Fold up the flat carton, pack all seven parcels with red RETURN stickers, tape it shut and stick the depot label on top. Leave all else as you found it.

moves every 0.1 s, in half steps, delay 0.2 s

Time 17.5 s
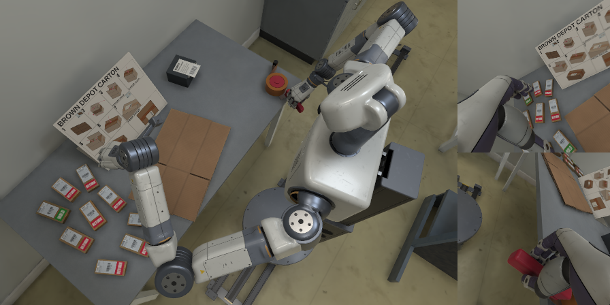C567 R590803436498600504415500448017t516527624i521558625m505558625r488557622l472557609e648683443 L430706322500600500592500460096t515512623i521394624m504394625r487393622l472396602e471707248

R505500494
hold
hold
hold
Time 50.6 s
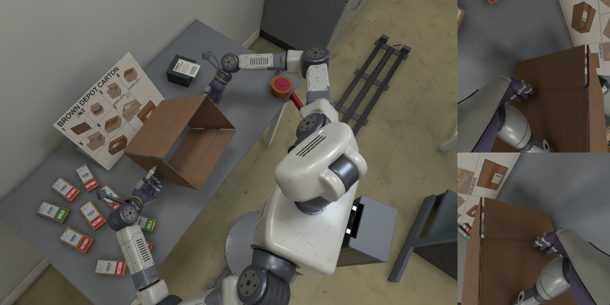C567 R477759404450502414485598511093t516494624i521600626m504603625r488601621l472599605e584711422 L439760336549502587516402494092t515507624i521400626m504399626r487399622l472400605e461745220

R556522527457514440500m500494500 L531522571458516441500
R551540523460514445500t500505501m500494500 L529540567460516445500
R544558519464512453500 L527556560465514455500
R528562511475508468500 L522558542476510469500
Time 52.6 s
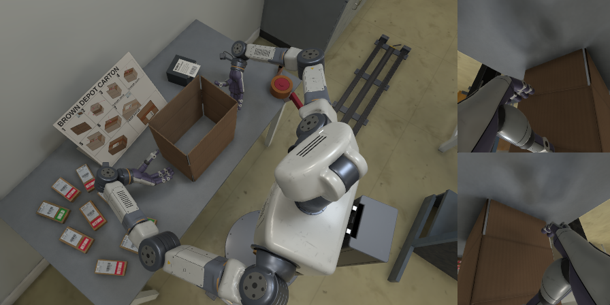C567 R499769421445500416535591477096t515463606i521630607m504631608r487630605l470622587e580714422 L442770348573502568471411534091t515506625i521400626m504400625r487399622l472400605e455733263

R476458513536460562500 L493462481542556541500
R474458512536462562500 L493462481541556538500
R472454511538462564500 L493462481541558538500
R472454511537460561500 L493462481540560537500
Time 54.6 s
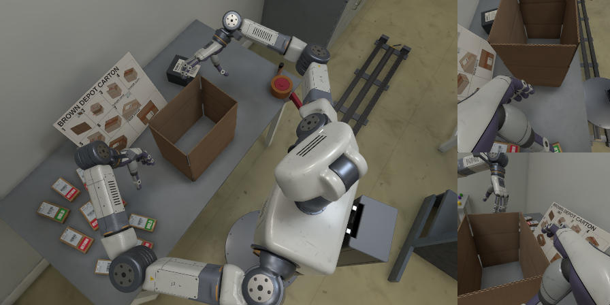C567 R484730417496583444408475469096t515463606i521630607m504631608r487631604l470623586e581710423 L434740325525589462476468408092t515507625i521400626m504400625r487399622l472400605e443711249

R504496464531464547500 L503490487529552522500
R499510467521474534500 L507508498520536517500
R492522472513484522500 L510522506512522510500
R490528478 L512528513506510505500
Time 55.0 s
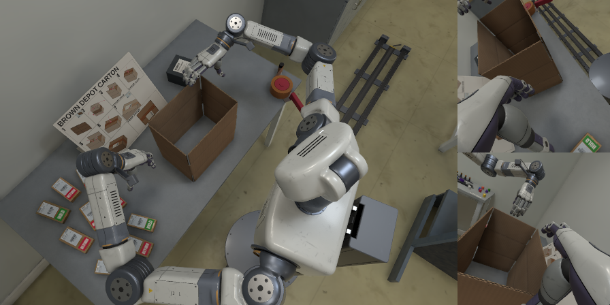C567 R485728410477589461434457439096t515463606i521630607m504631608r487631604l470623586e585708423 L433736322495598480445481419092t515507625i521400626m504400625r487399622l472400605e442712242

R489524485502498504500 L512526513502504501500
R494514492
hold
L500500500
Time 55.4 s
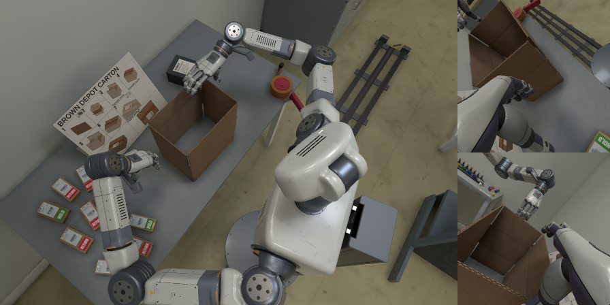C567 R483732406471589465443454432096t515463606i521630607m504631608r487631604l470623586e586710422 L435741324489598486438482424092t515507625i521400626m504400625r487399622l472400605e443715241

R500500500
hold
hold
hold
R502500501
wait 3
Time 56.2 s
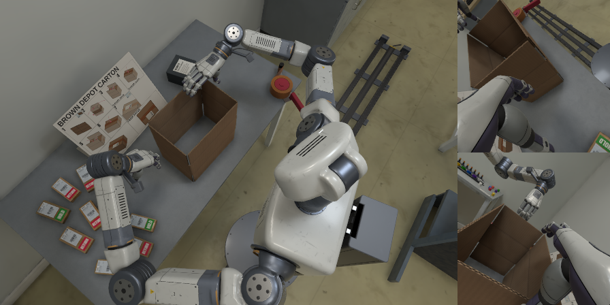C567 R483733406471589465443454432096t515463606i521630607m504631608r487631604l470623586e585711422 L436741324489598486437482424092t515507625i521400626m504400625r487399622l472400605e443715241

Lt502499500i500499499
Lt524487501i501490496m500495500r500499500
Lt551458492i502476489m500480498r499489497l498497498
Lt556431474i504468482m500464490r498476492l495493496
Lt529416457i504471480m500458480r496469486l491482486
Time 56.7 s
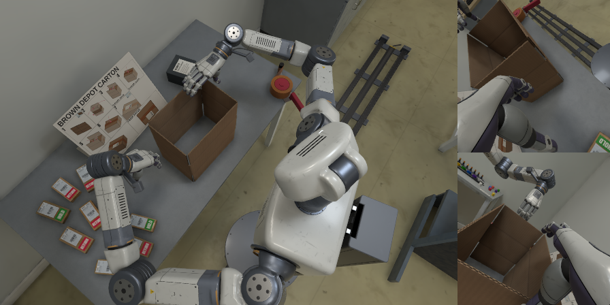C567 R483733406471589465443454432096t515463606i521630607m504631608r487631604l470623586e586711422 L436741324489598486437482424090t529500626i522394623m504396626r487398622l472400605e443715241

Lt493428457i503483486m500469480r496474484l490481484
Lm500486488r498486490l492482482
Lt481482490i501496496m500494494r499490491l496491490
Lt490494498i501496495r499493493l498495494
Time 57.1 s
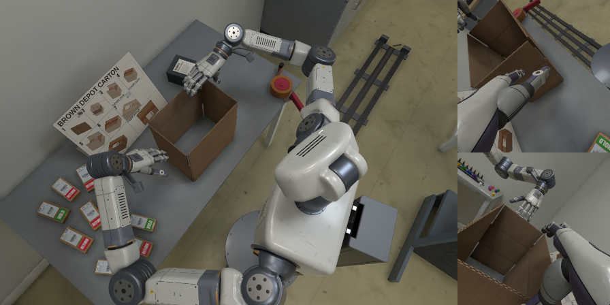C567 R483733406471589465443454432096t515463606i521630607m504631608r487631604l470623586e586711422 L436741324489598486437482424036t570407579i526361602m504350606r483364606l463384594e443715241

R495502496 L503500503
R488508487501498498500 L509500511i500500499
R478514473 L518500518i500501500r500499499
R472516465500498500500 L525500526500498500500t501500500i500497496
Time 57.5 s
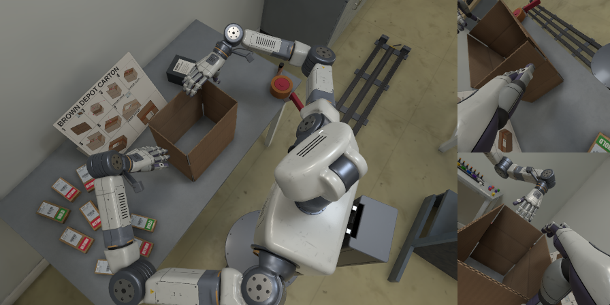C567 R482733405471589465443454432096t515463606i521630607m504631608r487631604l470623586e585711422 L436741325489598486438482424028t556396575i527359600m504347602r482356598l461379588e443715241

R469514463 L530500533497498503500
R467516459 L534504540495498503500
R467520456 L536508544492500506500
R465532457 L536520547491500508500t498499500i500501500m500498498
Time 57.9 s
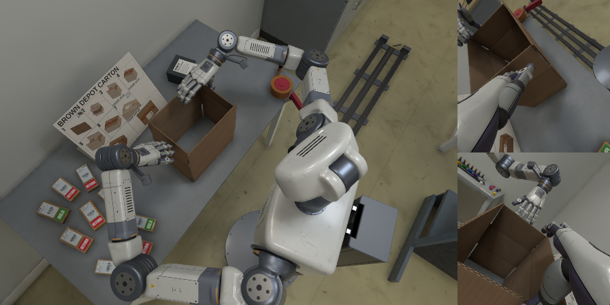C567 R477736399472589465444455431096t516463606i521630607m504631608r487631604l470623586e581715422 L441741330488598485438481424028t557397575i526360601m504348603r482355597l461379588e444716245

R469540463t500501501e475522495 L535526545488502511500i500497496m501497497
R475548468 L530532539484500513500m500497496
R480552475 L525532532481500513500t501500500
R486558483499500502500 L520532525479500516500m500497496
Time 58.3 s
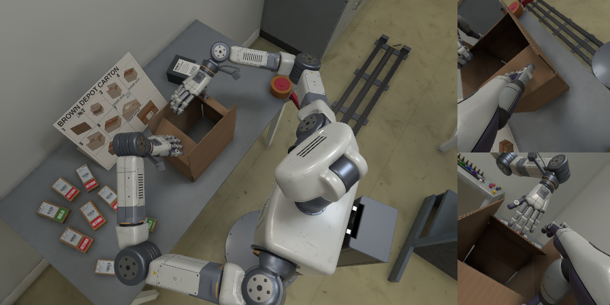C567 R471741391472590465444455430096t515463605i521630607m504631608r487631604l470623586e575719421 L447745338483596479440473425027t556396575i526361602m505348604r482355597l461379588e445715254

R492552491 L513528519479502516500i500501500
R497542497 L508522512481500516500i501497496m500498498
R500532500 L503514505485500511500t499500500
R500520503500500500500t501501501 L498498499m499498498
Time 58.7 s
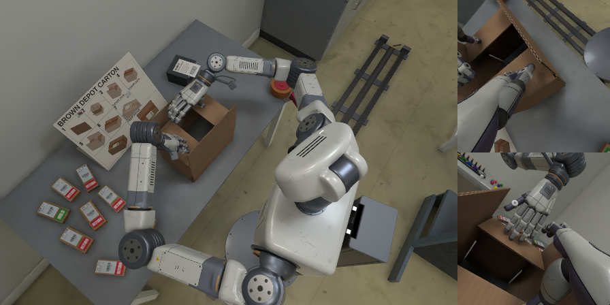C567 R468750388472590466444456430096t514463606i521630607m504631608r487631604l470623586e573723420 L450750342474591467443458430027t556396574i526361602m505347602r482355597l461379588e447713263

R499514502503500497500 L494480492499500502500m499498498
R499512502504500495500 L489460485505500497500l500498497
R498512499507500495500 L487446478514500493500i500501500e484484463
R500514497509500492500 L490442468526498491500i500497496e481496433
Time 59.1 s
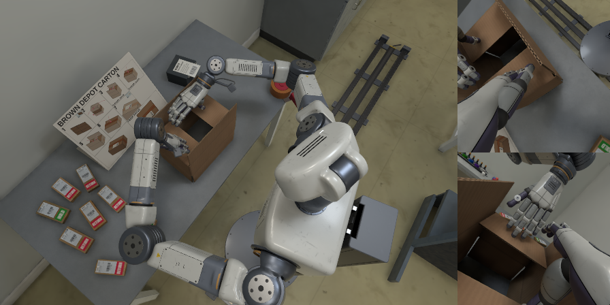C567 R468754388473591467443458429096t515464606i521630607m504631608r487631604l470623586e573725419 L450748341471589464444454431029t555396574i527359600m504345600r482355597l461379588e447712265

R497516497512500489500 L499446457543496489500i500497496e482520401
R497518497516500487500 L511454444561492487500m501501501l499498497e492550362
R498522496517500486500m499499500 L520466443571490487500m501502502
R498522496519500484500t500499500 L534484458572484490500
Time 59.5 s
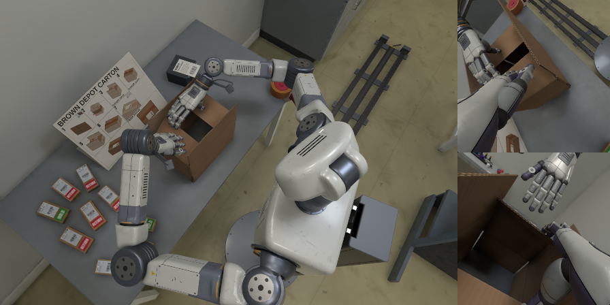C567 R468756388479594474441467426096t515464607i521630606m504631608r487631604l470623586e571724420 L450737335477596485443474422029t555396574i526360601m504345600r482355597l461379588e444712253

R498524499520500483500i500499501 L550504482569480493500
R499524502519500484500m500499501 L566526515559476495500
R500524503519500484500t501500500 L578542535555472497500
R500524503519500484500 L586550547552470497500
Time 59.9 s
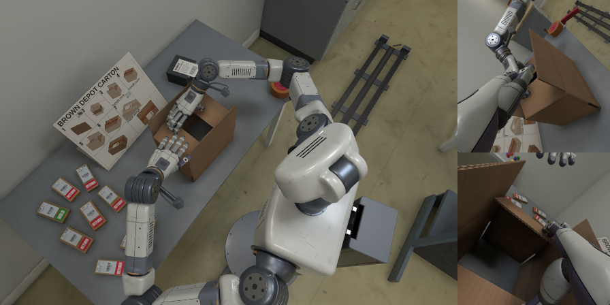C567 R467759387489599487439483423096t515464607i521630607m504631607r487631604l470623586e566722420 L457735330482594530452518414028t555396574i526360601m505347602r482355597l460379588e448727226

R502524501517500486500t500500499 L586550547551472496500e612632495
R502518501t500499499 L588552548551472496500
Rt500499499 L577544542545472499500
Rm500499501 L549528526528482501500
